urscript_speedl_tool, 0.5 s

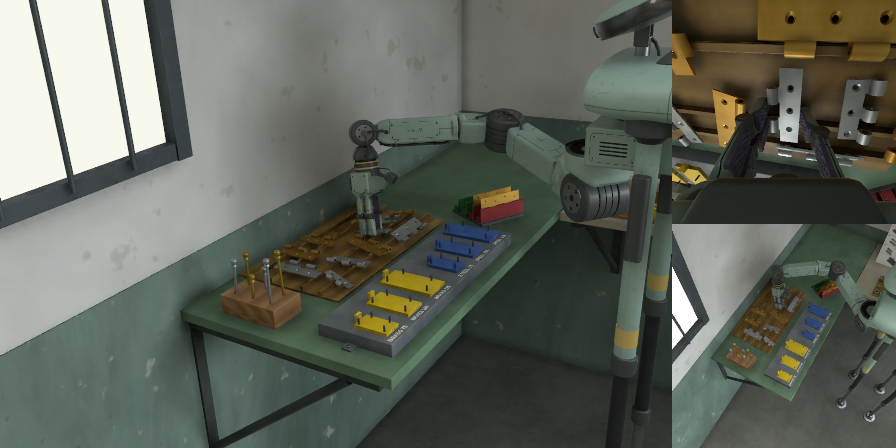R 50 736 1753, 6 97 -24, 56 17 81, 39. Base. Camera 768, -2 38 92, 100 6 0

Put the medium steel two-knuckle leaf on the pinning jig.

speedl(in_tool([0.000, 0.000, 0.000, 0.00, 0.00, 0.00]), a=5)
rq_move(193)
set_base([0.000, 0.000, 0.000])
